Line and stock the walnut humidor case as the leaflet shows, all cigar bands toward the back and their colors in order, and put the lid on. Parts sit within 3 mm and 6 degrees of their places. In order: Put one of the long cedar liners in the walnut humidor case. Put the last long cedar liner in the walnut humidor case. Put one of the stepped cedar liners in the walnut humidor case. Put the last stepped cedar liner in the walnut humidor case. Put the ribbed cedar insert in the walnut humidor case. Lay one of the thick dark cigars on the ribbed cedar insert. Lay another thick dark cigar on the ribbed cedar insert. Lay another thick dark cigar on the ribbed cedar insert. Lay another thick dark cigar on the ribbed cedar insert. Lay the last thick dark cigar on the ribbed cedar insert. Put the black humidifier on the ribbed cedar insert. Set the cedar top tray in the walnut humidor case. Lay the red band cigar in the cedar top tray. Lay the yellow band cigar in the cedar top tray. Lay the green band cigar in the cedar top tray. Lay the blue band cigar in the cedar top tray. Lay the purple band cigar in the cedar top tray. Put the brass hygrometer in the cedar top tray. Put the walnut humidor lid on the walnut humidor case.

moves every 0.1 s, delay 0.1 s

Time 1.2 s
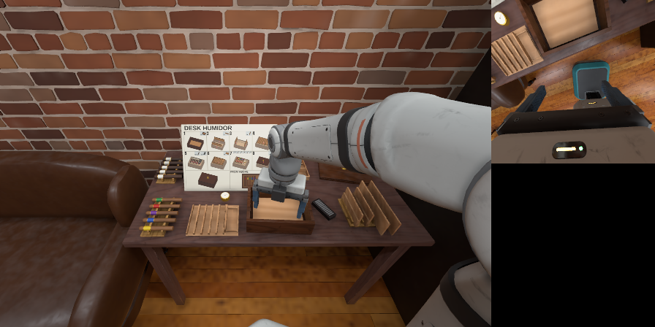C540 R520619340500600500596500471110e541519259

hold
B500500502
B500500508
B500500518
B500500531
R499500500 B500500542
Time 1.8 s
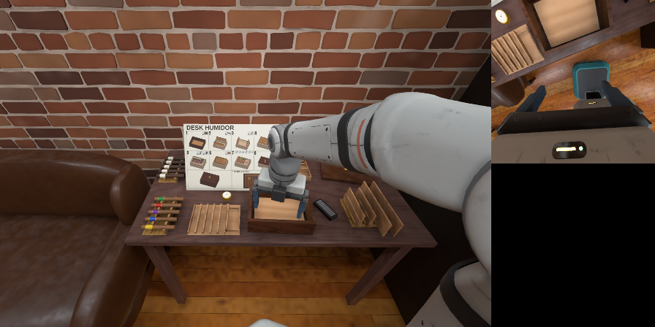C540 R520619340500600500596501471110e541519259

R499500500 B500500552
B501501563
B501501574
R499500500 B501501584
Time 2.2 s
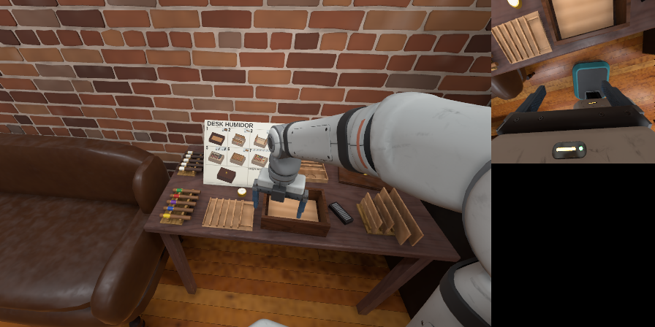C540 R519619340500600500596501471110e541519259

B501501593
B501502600
B501502605
B501503611
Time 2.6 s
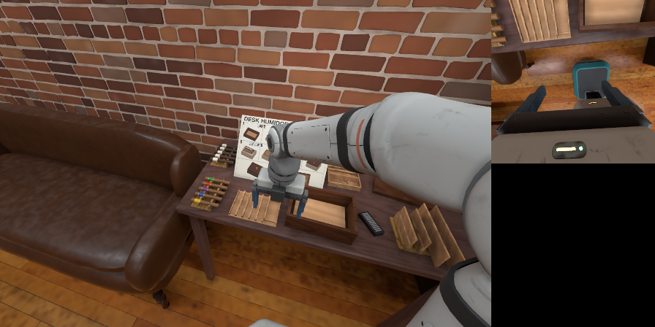C540 R519619340500600500596500471110e542519259

R499500499500499500500 B501503617
B502505619
B501504618
B500504619
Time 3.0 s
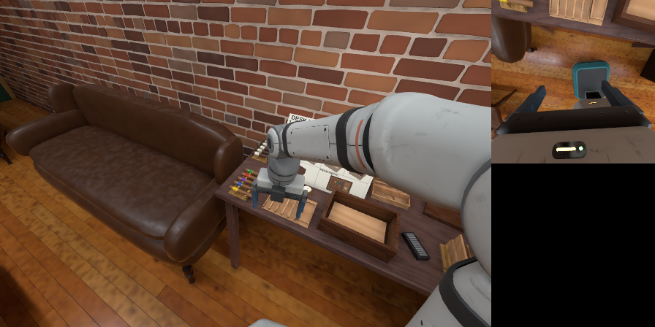C540 R519619340500600500596500471110e542518259

B501506617
B501508610
B499505605
B500508600
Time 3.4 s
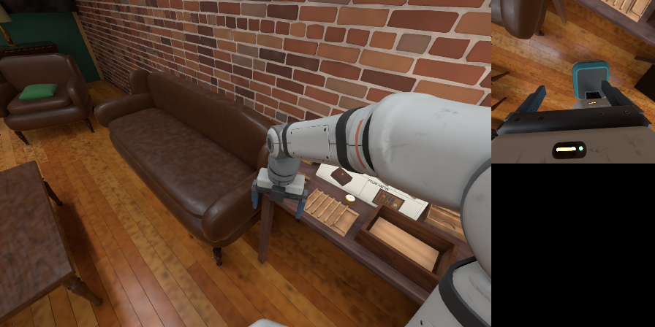C540 R519620339500600500596500471110e542518259

B502511589
B499506578
R504497495 B500507575
B503511565
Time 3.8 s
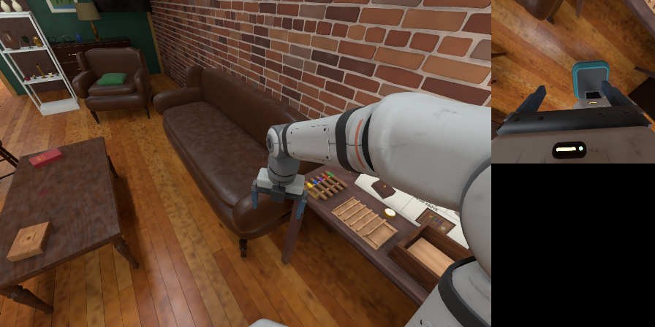C540 R519619340499600501596501471110e540519261

R498503505 B502508555
B501507546
B502509534
R499502504500501500500 B501509526
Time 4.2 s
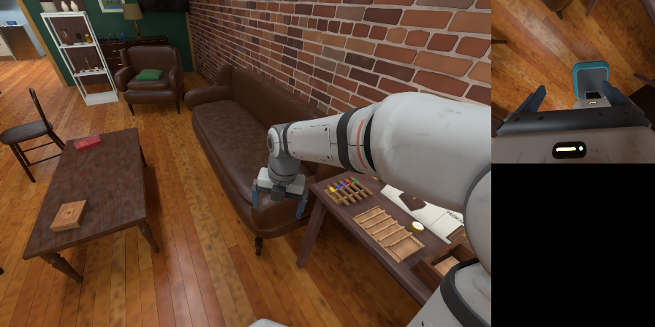C540 R519619340500600500596501471110e541519260

R502500500
B504509510
R500501501 B510509506
B517509498
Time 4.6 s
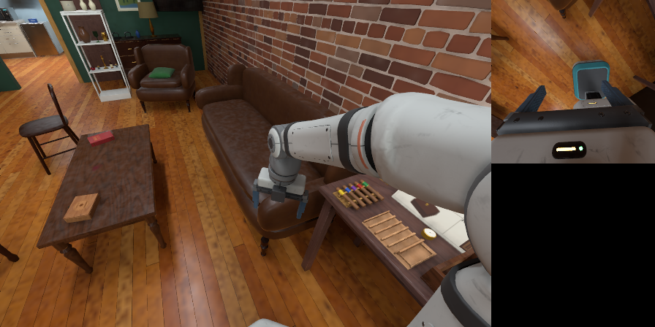C540 R520619340500600501596501471110e541519259

B525508491
B531507486
B537506484
B542505482
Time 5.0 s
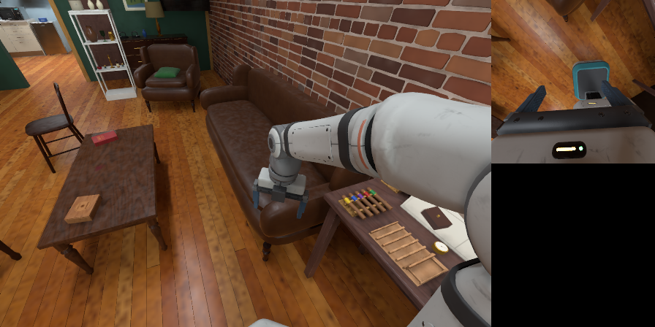C540 R520619340500600501596501471110e541518257

B546505482
B549504482
B551503482
B553502482
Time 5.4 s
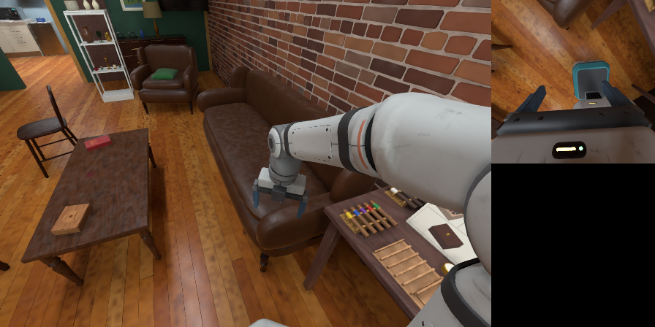C540 R520619340500600501596501471110e540518257

B553502482
B551501482
B548500482
B545500482
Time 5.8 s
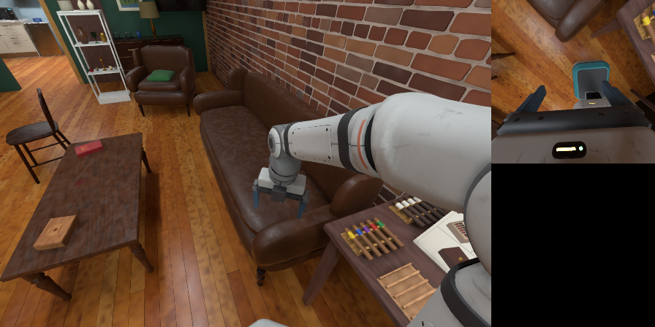C540 R520619340499600501596501471110e540519257

B541499482
B535499482
B528498482
B521498482
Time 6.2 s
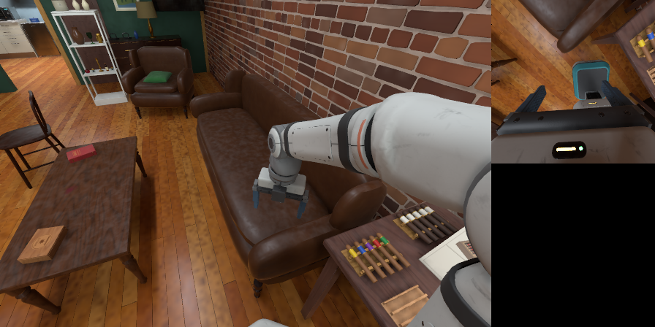C540 R520619340499600500596501471110e540519257

B514498484
hold
B501497487
B500497482
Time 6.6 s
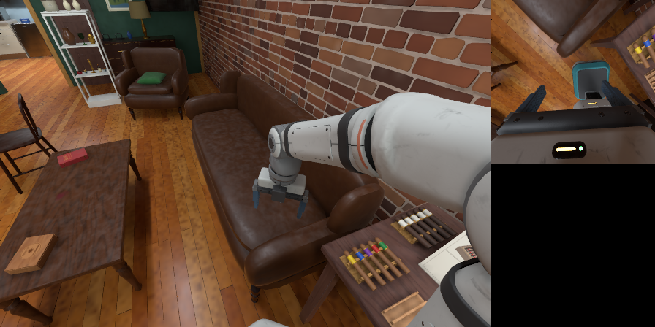C540 R520619340499600500596501471110e541519259

B500497474
R501500501 B500497464
B500497454
R501500500 B499496443
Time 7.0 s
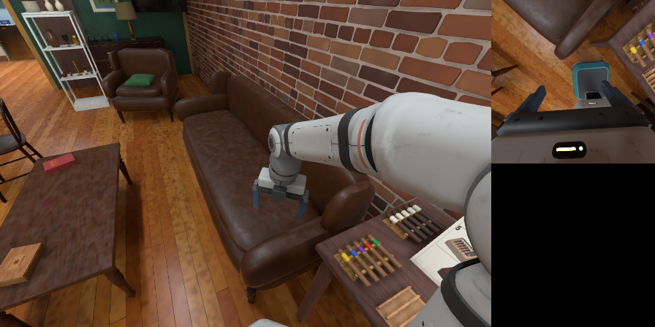C540 R520619340500600501596501471110e541519259

B499496432
B499496421
R501500500 B500496412
B500496403
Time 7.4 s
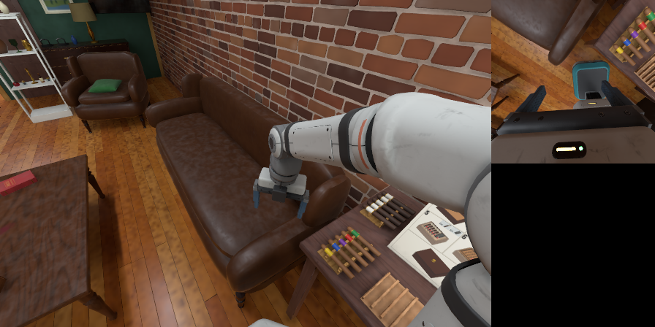C540 R520619340499600501596501471110e540519259

B500496395
R501500501 B499495390
B498495383
R499500499500501500500 B500493379
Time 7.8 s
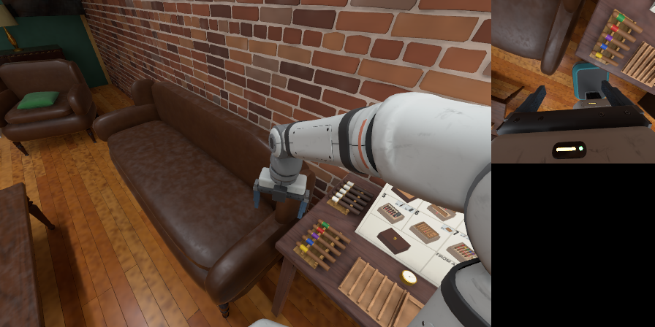C540 R520619340500600500596501471110e541519259

B501493383
B497497386
B498493391
B499490397
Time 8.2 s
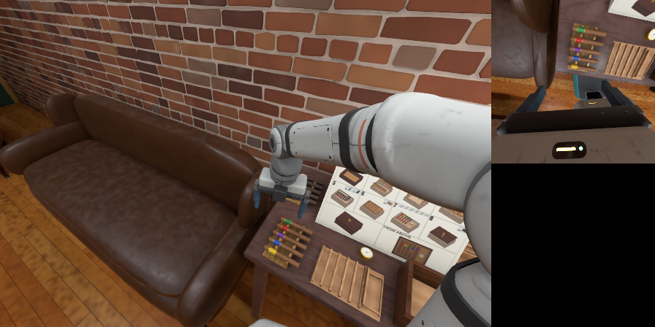C540 R521619340500600501595500470110e542518260

B495493397
B496489401
B498485411
B495489413
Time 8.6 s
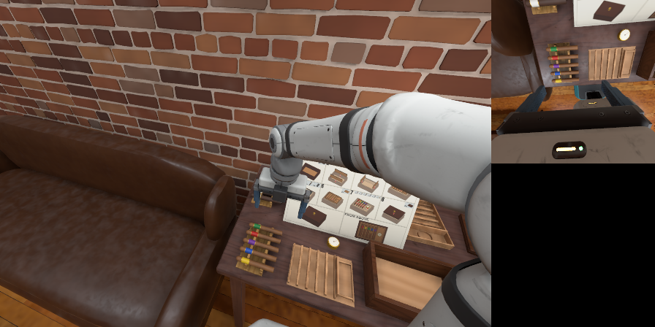C540 R520620340499600500595501470110e540519259

B498486418
B500483429
B498486438
R494499497500499499500 B498484445
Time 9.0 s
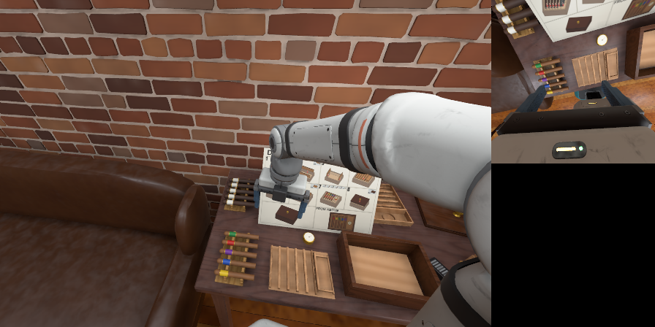C540 R520620340499600500595501470110e540519259

B501482457
B501483464
B501483476
hold
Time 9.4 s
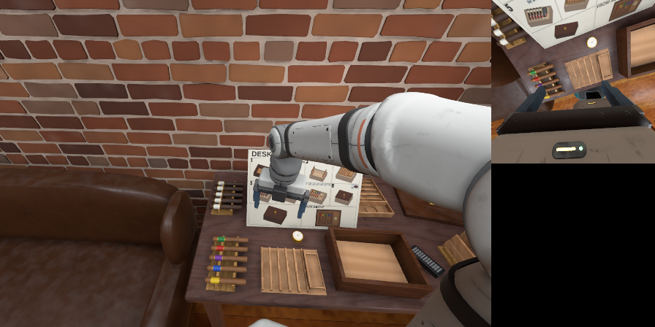C540 R520619340500600500596500471110e541519259

R500500500
hold
hold
hold
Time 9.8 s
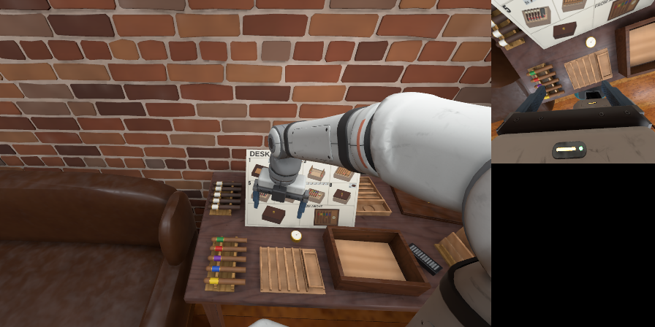C540 R520619340500600500596500471110e541519259

hold
hold
hold
R511501499500499500460 B500500500
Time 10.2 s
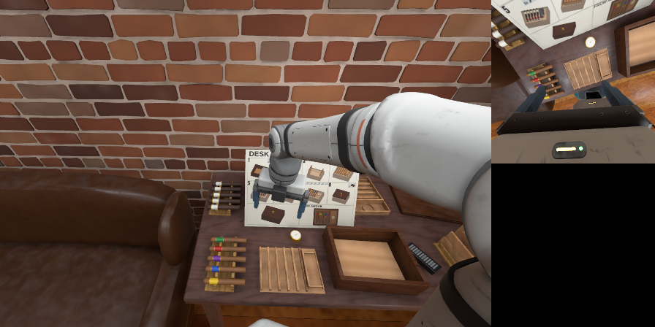C540 R520619340500600500596500471110e541519259

R524503498500499500460
R537503495500499500460
R546505497500498500460
R551506497500497500460
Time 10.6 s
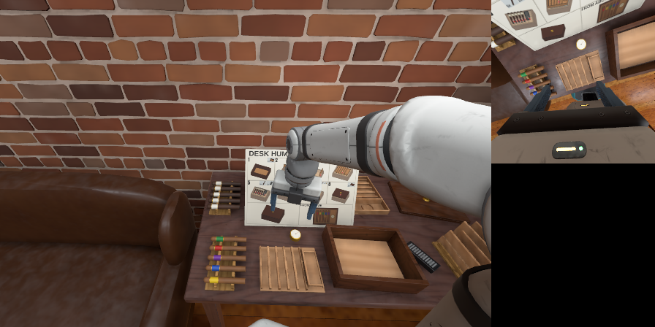C540 R532621339499600500596501472085e542518257

R552505494500497499460
R552505496500498499460
R553506496500498499460
R553506495500497499500
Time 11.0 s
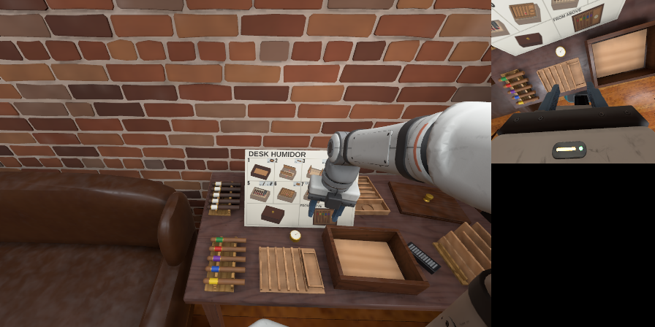C540 R554623337499600500597501476049e544518256

R553505496
R553505496500498499500
R553506496500497499500
R553506496500497499500
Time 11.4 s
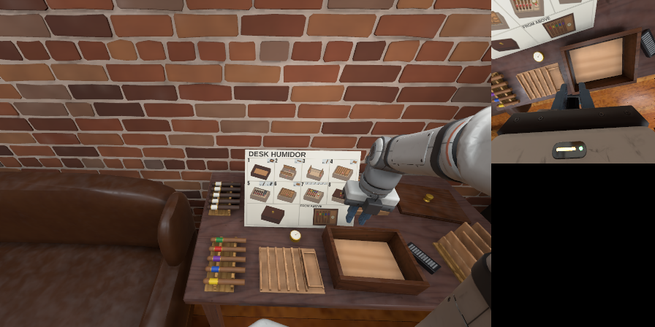C540 R577626335499600500598501479022e548519260

R553506496499498499500
R553505496500498499500
R553505496500498499500
R553506496500497499500
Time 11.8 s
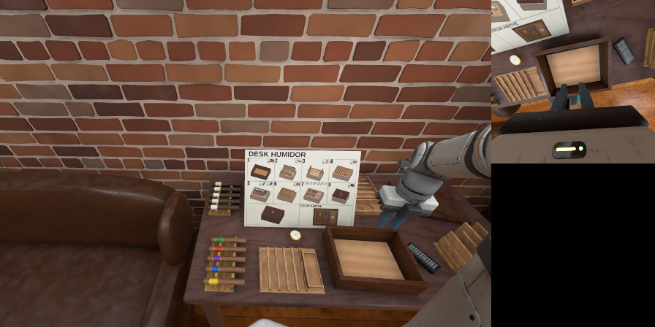C540 R600628333499600500598501483022e555520266

R554506497
R554506496500498499500
R553506496500497499500
R553506496
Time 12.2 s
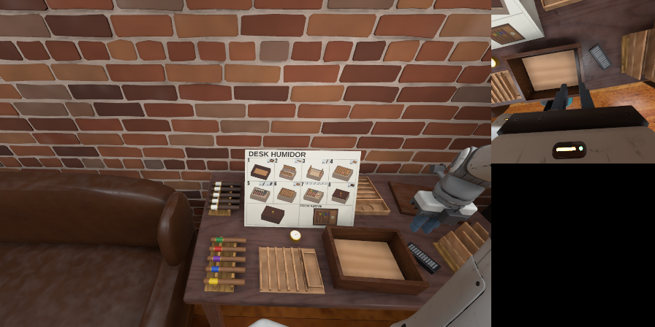C540 R623631332499600500599501486022e567524273

R553505497500498499500
R553505496500497499500
R553506496
R553506496500498500500
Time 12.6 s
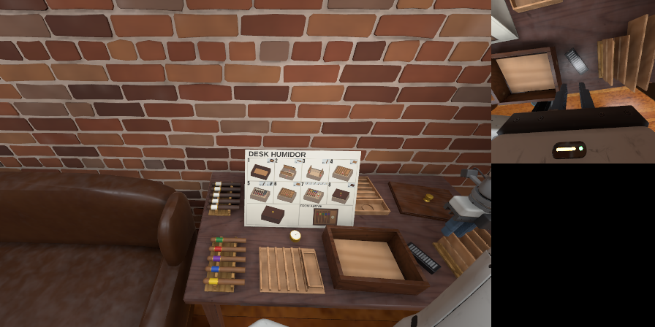C540 R646633330500600500600500490022e580529278

R553506496500497500500
R553506496
R552505496500498499500
R550505496500498499500
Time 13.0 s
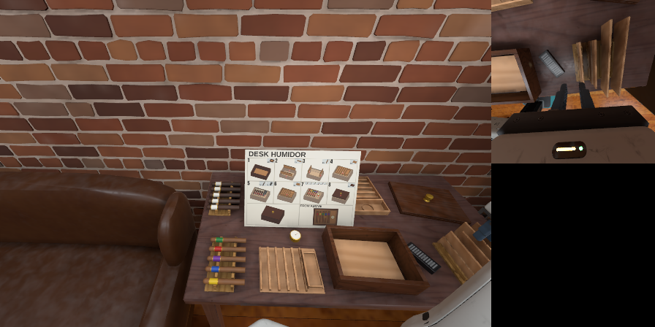C540 R669636328499600500600501493022e596539281

R546505496500498499500
R536504497500498499500
R526503498
R516501499
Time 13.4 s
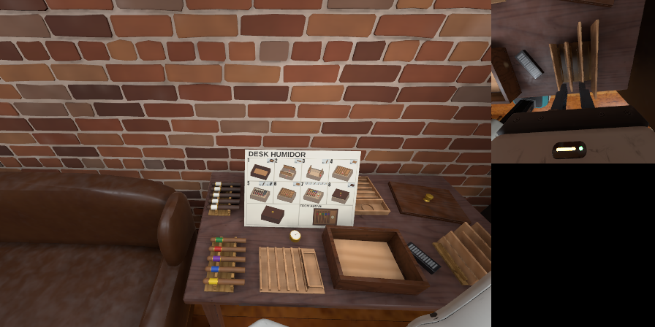C540 R687637327500600500600500497022e608550283

R509501499
hold
hold
hold
hold
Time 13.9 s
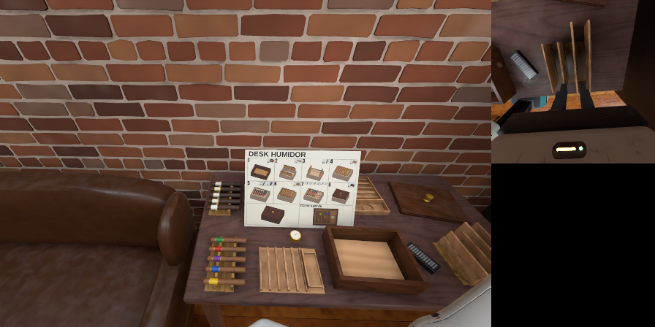C540 R690638326500600500600500497022e612553283

hold
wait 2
R502509503
R504520507500499500500
R505530509
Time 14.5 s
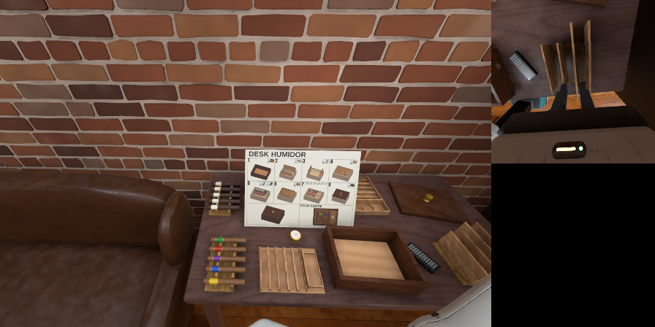C540 R691640327500600500600500497022e612554284

R505534509
R503532505499500500500
R502526502
R500519500500500500500
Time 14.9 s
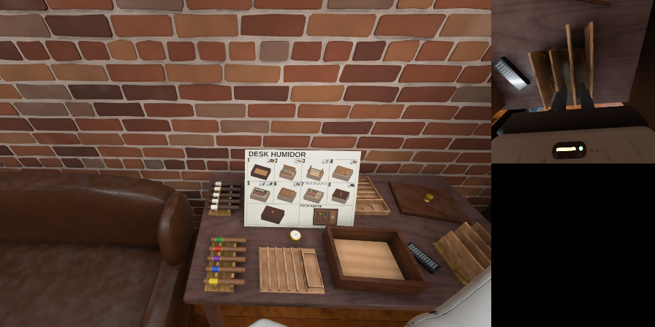C540 R692654330500600499600500497022e616561287

R500513500
R500507500
R500502500
hold
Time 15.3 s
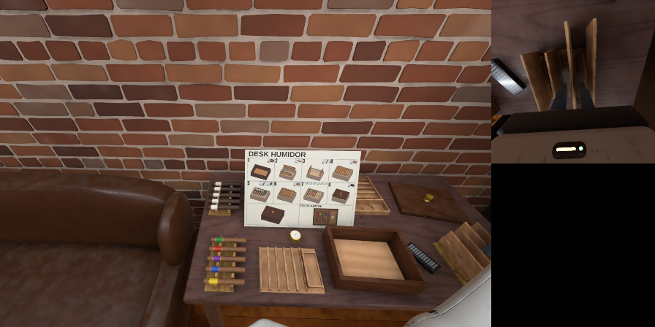C540 R693659330500600499600500497022e618564288

R500500499500500500478
hold
hold
hold
hold
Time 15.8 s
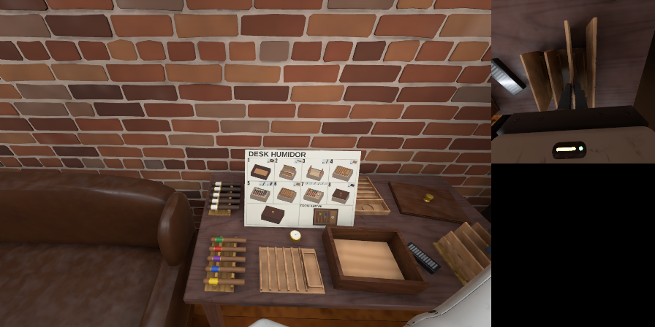C540 R693659330500600499600500497006e618564288

hold
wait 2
R500490500
R500479500
R500467500
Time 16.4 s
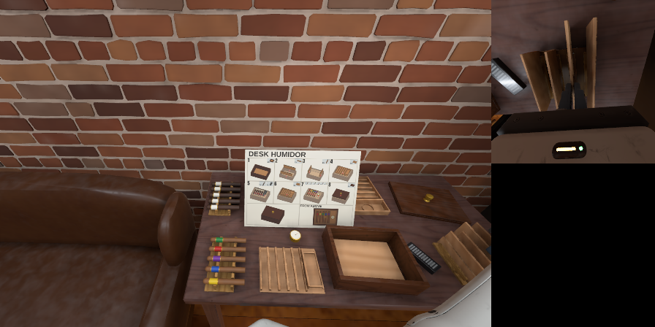C540 R693658330500600499600500497005e618564288

R499460500
R495460501500498500500
R489466502500495500500
R479477504500490500500
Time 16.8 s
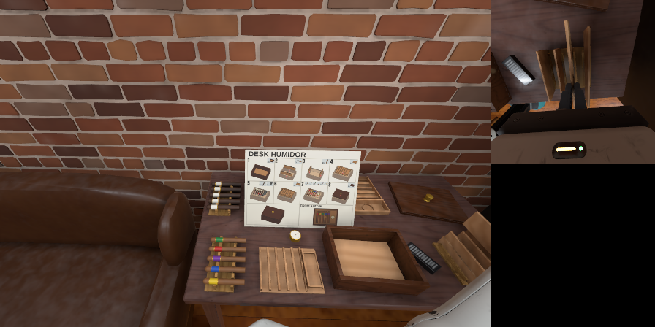C540 R692642330500600500600500499005e614558286

R469487506500486501500
R459494508500481501500
R452499509500478500500
R448502510500476500500
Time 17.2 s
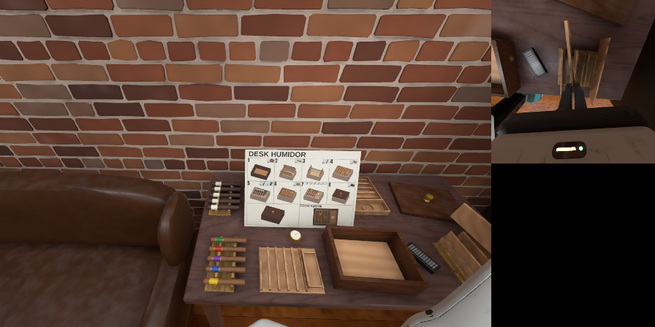C540 R679636333500600500598500519005e605548285

R448502510500476501500
R449502510500476501500
R449501509500476501500
R448501509500476500500
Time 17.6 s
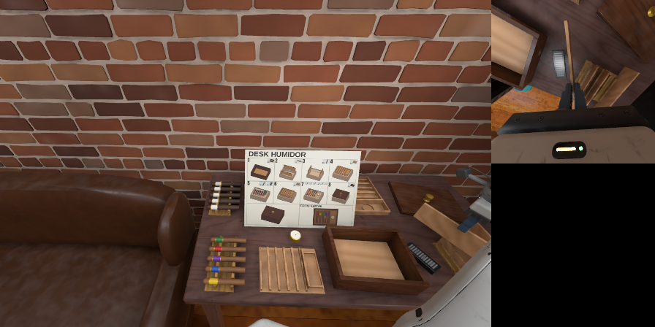C540 R657637337500600500585500553005e591538285

R448502510500476500500
R448502510500476501500
R449502510500476501500
R449502510500476501500
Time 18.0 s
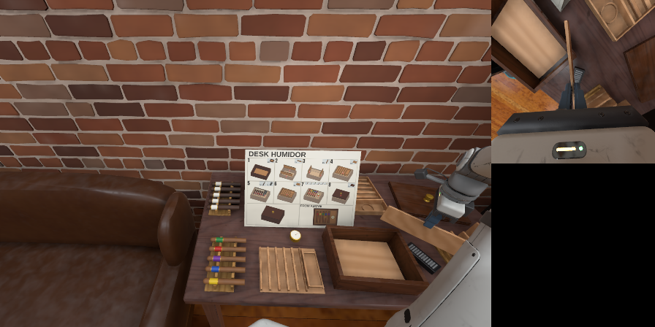C540 R634638341500600499560500580005e579531284

R449501510500476500500
R451501509500477500500
R454501508500479501500
R464501507500483501500
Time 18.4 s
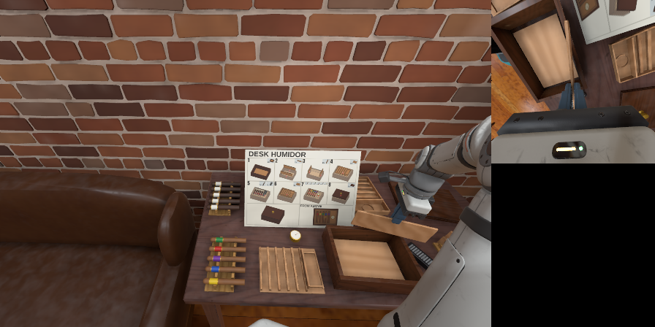C540 R612638346501600499528500596005e568527283

R475501505500488501500
R485501503500493501500
R492500501500497500500
R497500501500499500500
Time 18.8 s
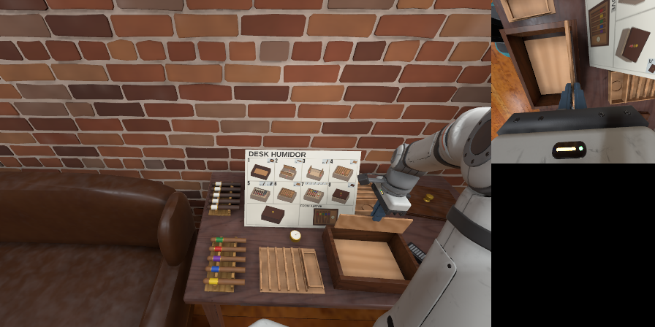C540 R600639348500600499509501600005e563526282

hold
R500500500
hold
hold
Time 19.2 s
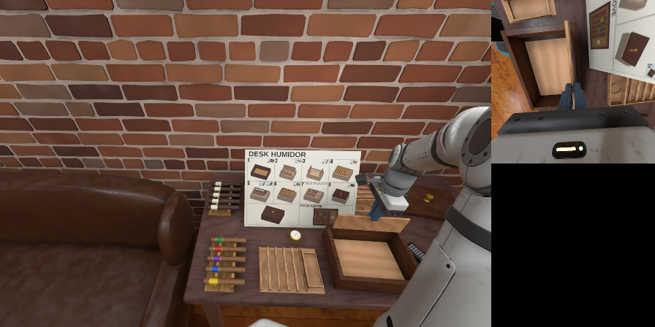C540 R599639348500600499508501600005e563526282

hold
hold
R501501500501500503500
R502503501502500505500
R503506501502500504500
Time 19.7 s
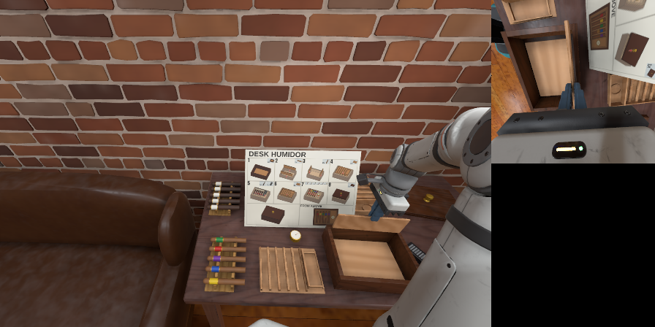C540 R599639348497600500508500600005e563526282

R501507500
R501507499
R501507499
R501507500501500498500
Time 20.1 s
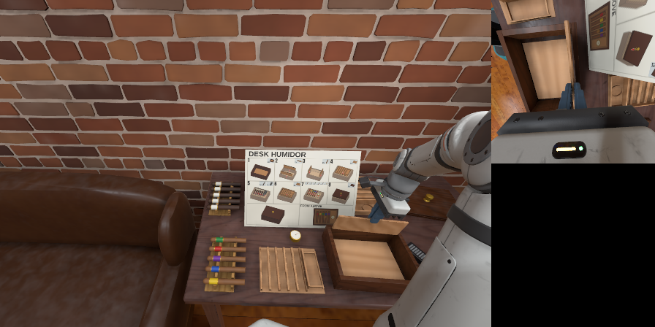C540 R600643348495600502508499600005e565527284

R499508500501500497500
R499510500501500496500
R499514500501499497500
R499516500502500498500
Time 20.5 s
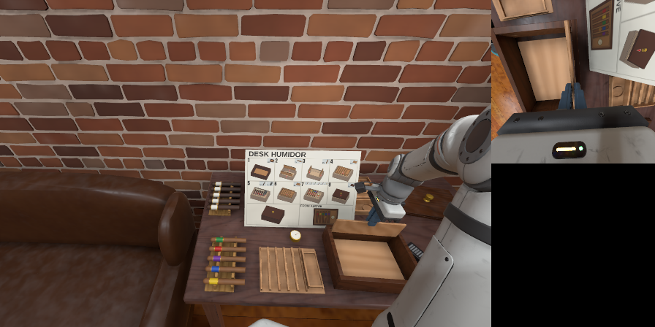C540 R599647348499600503508497600005e565527285

R500517501
R500515501501500499500
R500513502
R500509501
